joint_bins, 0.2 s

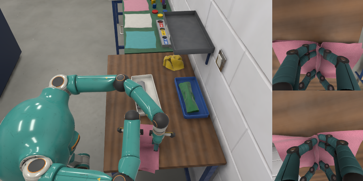R joints 118 45 -76 104 93 -88 5, 467 -13 16, 5 1 -100, 16 99 1, 1, tips 0 -9 143, 12 10 145, -12 8 145. L joints 123 27 -80 62 -81 92 -39, 573 -32 18, -4 3 -100, -17 -98 -2, 4, tips 0 11 144, 12 -11 145, -12 -9 145. Torso joints 367. Base. Camera 449 -577 1045, 3 68 -74, 100 -6 -1

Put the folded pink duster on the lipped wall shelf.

129 128 129 128 129 127 128 0 128 128 128 128 128 128 128 128 128 129 128 128 128 128 129 128 0 128 127 128 128 129 128 128 129 128 128 128 128 128
